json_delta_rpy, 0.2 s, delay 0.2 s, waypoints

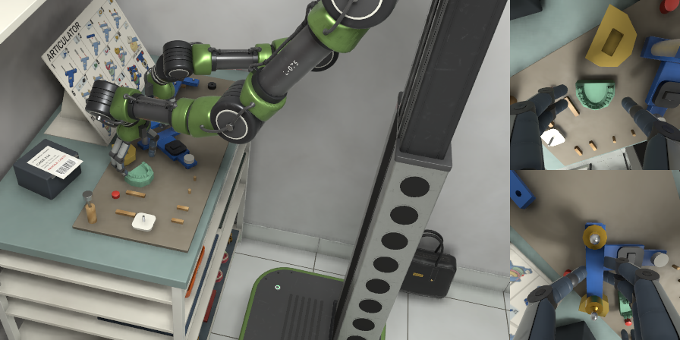R 548 -99 948, 1 1 -100, -88 48 0, 18, tips 0 -18 145, 12 18 147, -12 16 146. L 559 61 931, 0 0 -100, -52 -85 0, 78, tips 0 48 146, 12 -47 147, -12 -47 147. Base. Camera 102 1089 1947, 10 -72 -68, -97 -21 8

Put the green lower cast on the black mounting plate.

{"right": {"position": {"x": -12.2, "y": 0.0, "z": 1.8}, "rotation": {"roll": -0.1, "pitch": 0.1, "yaw": 18.7}, "grip": 0.02, "thumb": {"thumb_x": 0.0, "thumb_y": 21.3, "thumb_z": -9.9}, "index": {"index_x": 0.0, "index_y": -19.9, "index_z": -8.1}, "middle": {"middle_x": 0.0, "middle_y": -16.2, "middle_z": -7.0}}, "left": {"position": {"x": -0.7, "y": -0.4, "z": -0.2}, "thumb": {"thumb_x": 0.0, "thumb_y": 0.3, "thumb_z": 0.0}, "index": {"index_x": 0.0, "index_y": -0.1, "index_z": 0.0}, "middle": {"middle_x": 0.0, "middle_y": -0.4, "middle_z": 0.0}}, "base": {"forward": -0.7, "left": 0.2, "turn_left": 0.0}}
